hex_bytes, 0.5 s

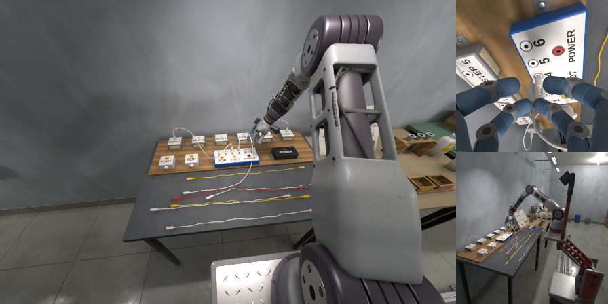R 134 556 664, -44 89 10, -17 3 -98, 22, tips 18 -19 131, 18 19 130, -18 9 146, -18 -8 146. Base. Head -6 45. Camera 692, 0 70 71, 100 0 0

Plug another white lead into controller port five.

84380C97E7C17DC81DD26800800800800800800800800800800800800800800800800800
